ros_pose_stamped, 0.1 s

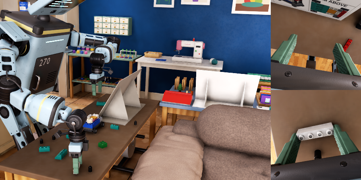R 529 -450 19, 0 -1 -100, -32 95 -1, 63. L 332 147 158, 0 0 -100, 0 -100 0, 70. Base. Camera 1056 -1364 655, -29 92 -28, 95 31 4
right_pose: {position: {x: 0.5289, y: -0.4498, z: 0.0193}, orientation: {x: -0.161, y: 0.987, z: -0.003, w: 0.001}}
right_gripper: {position: 0.0628}
left_pose: {position: {x: 0.3316, y: 0.1474, z: 0.1576}, orientation: {x: 1.000, y: 0.001, z: 0.001, w: 0.001}}
left_gripper: {position: 0.0703}
base: {forward: 0.0000, left: 0.0000, turn_left: 0.000}

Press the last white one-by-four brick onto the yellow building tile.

right_pose: {position: {x: 0.5290, y: -0.4498, z: 0.0197}, orientation: {x: -0.161, y: 0.987, z: -0.003, w: 0.001}}
right_gripper: {position: 0.0232}
left_pose: {position: {x: 0.3316, y: 0.1473, z: 0.1573}, orientation: {x: 1.000, y: 0.001, z: 0.001, w: 0.001}}
base: {forward: -0.0001, left: 0.0000, turn_left: 0.000}
